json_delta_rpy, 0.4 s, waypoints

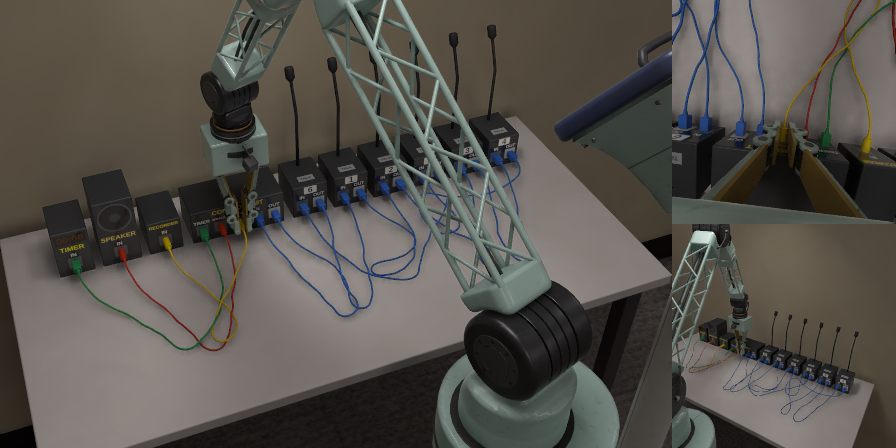R 269 -717 51, 0 0 -100, 100 1 0, 12. Base. Camera 625 730 1317, -28 -70 -65, -93 37 0

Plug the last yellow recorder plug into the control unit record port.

{"arm": {"position": {"x": -0.6, "y": 1.3, "z": 0.0}, "rotation": {"roll": 0.1, "pitch": -0.2, "yaw": 0.0}, "grip": 0.18}, "base": {"forward": -0.1, "left": 0.0, "turn_left": 0.0}}
